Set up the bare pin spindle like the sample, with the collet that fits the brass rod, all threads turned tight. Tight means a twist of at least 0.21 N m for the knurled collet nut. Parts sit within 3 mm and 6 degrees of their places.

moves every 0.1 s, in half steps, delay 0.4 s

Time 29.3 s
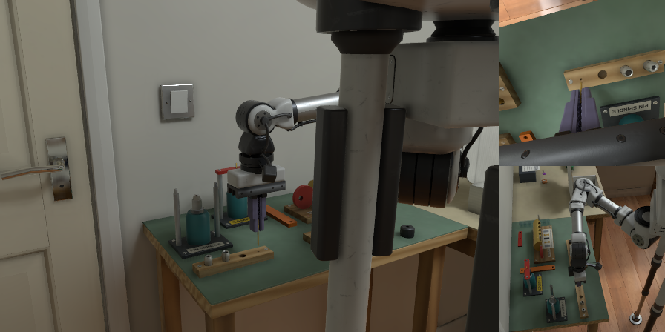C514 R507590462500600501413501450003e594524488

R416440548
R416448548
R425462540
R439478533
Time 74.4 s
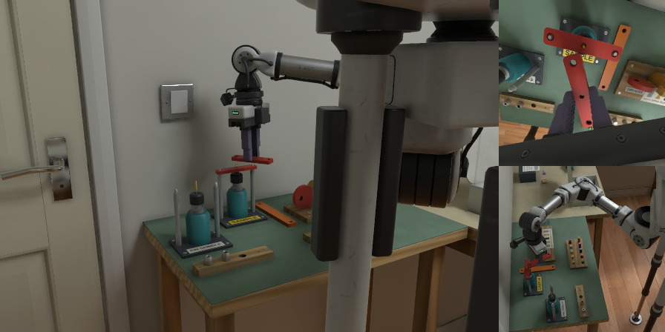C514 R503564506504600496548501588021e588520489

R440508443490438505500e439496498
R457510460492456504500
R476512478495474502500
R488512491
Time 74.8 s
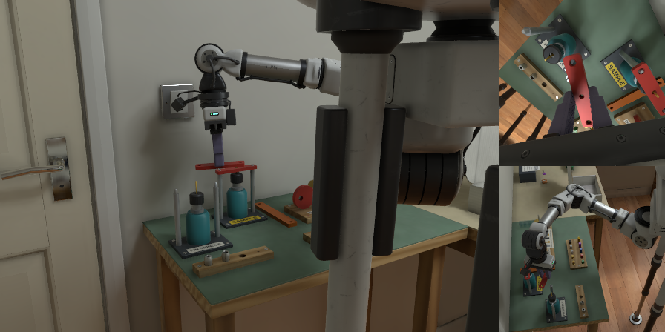C514 R484564489508599491486510599021e570519492

R497506497499498502500
hold
R500500500500500500500
hold
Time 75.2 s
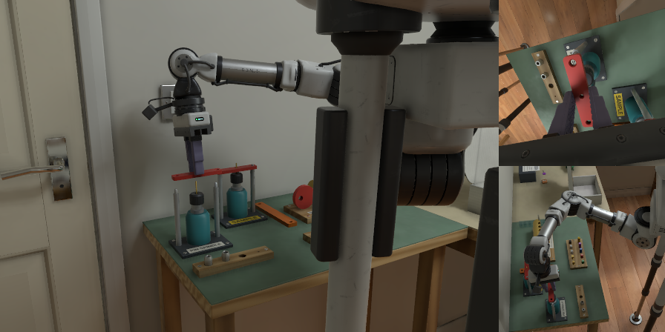C514 R474566479510599488452515587021e559520491

hold
R500502500
R500504500
R500506500
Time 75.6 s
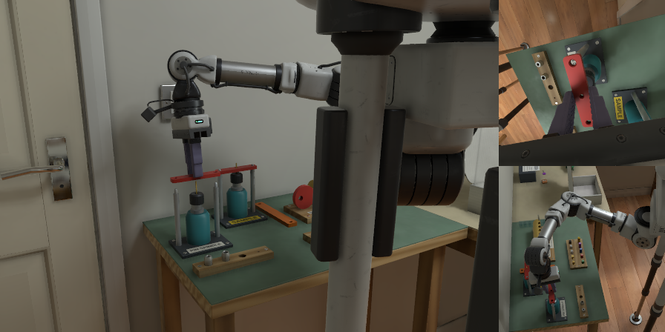C514 R474567479509599488451515586021e559521492

R500506500502500501500
R500508500
R500508500
R500510500
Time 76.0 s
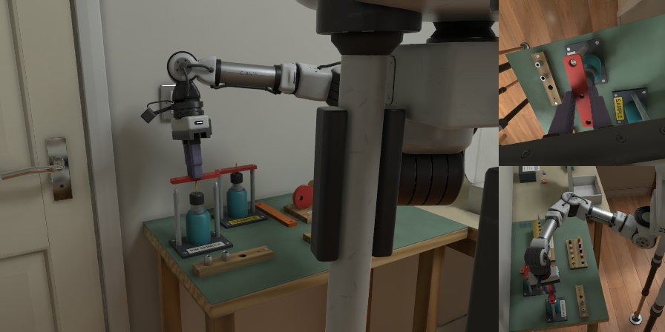C514 R474567479509599488451515586021e559521492

R500512500
R500514500
R500514500
R500512500
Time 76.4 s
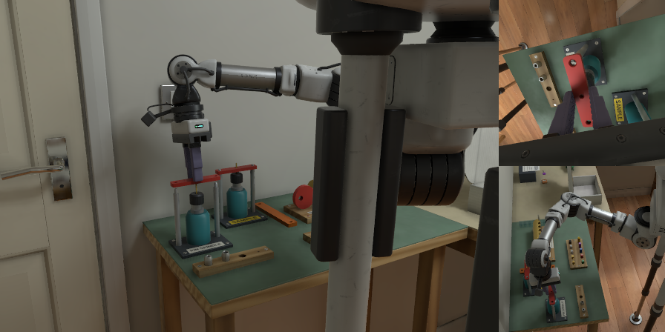C514 R474569479509599488451515586021e559522492

R500510500
R500508500
hold
R500502500
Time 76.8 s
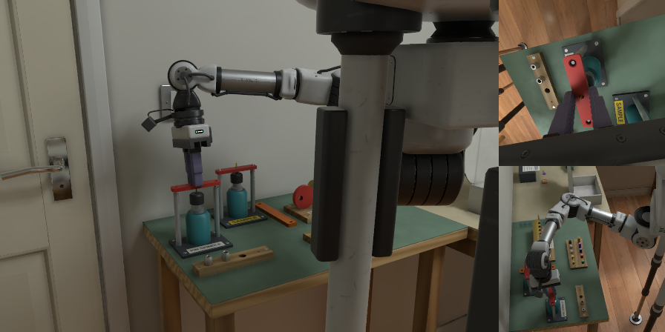C514 R474572479509599488451515586021e559523492

hold
hold
R500502500500500500517
hold
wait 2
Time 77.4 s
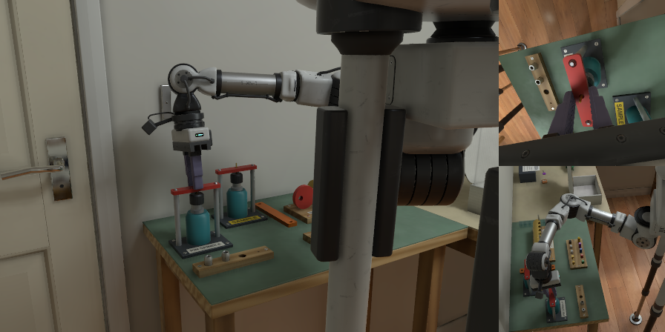C514 R474574479509599489451514586021e559524492

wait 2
R500494500
R500488500
R501476498
R503462497
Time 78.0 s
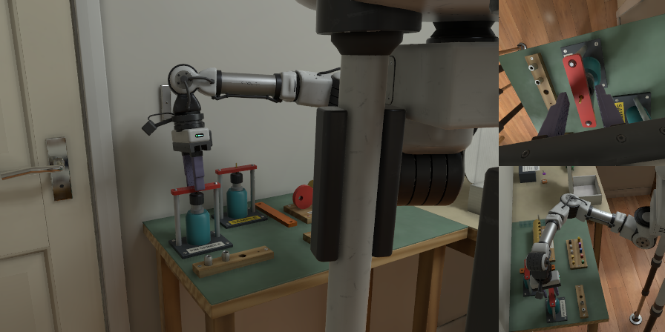C514 R474574479509599489451514586038e560524492

R512452490500500500512
R524446481
R534450472
R540458468
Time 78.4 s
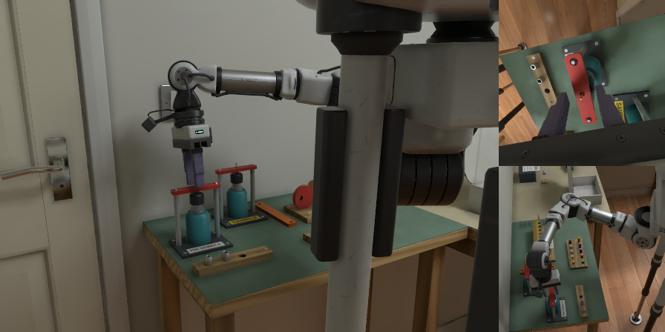C514 R474571479509599489451514586038e560522492

R536468471
R525480479
R513490488
R506496496
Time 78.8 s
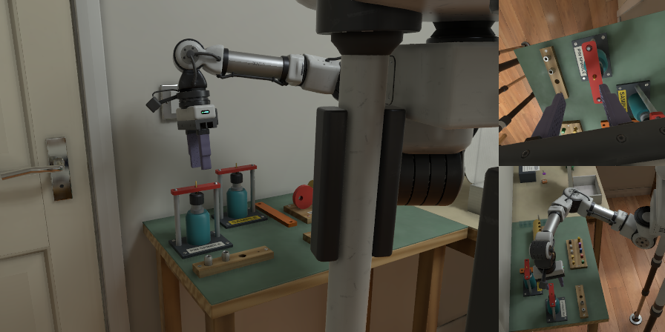C514 R479560475509599489451514586050e563517491

R503498499
hold
hold
hold
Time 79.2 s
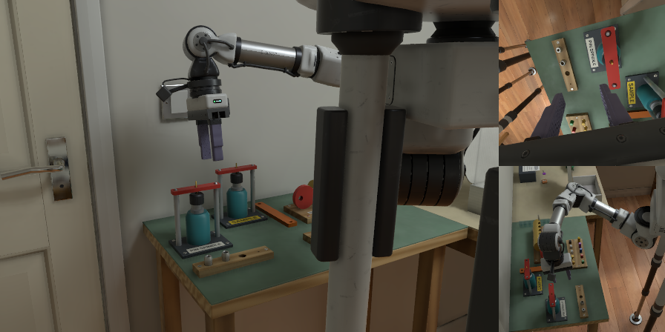C514 R484555470509599489451514586050e568514490

hold
hold
hold
hold
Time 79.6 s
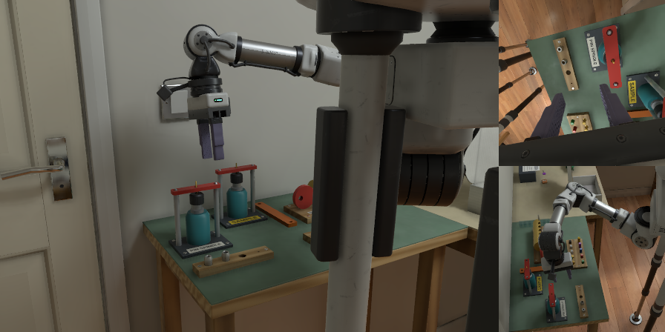C514 R485555470509599488451514586050e568514490

hold
hold
hold
hold
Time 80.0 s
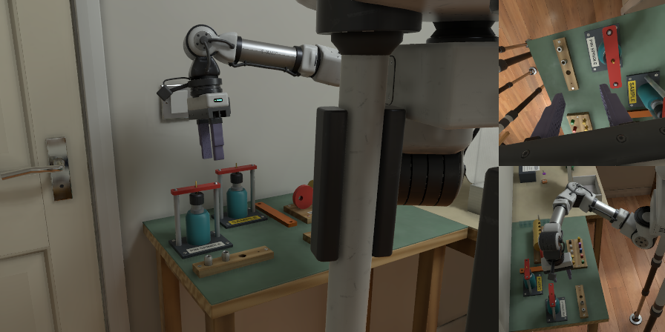C514 R485555470509599488451514586050e568514490

done
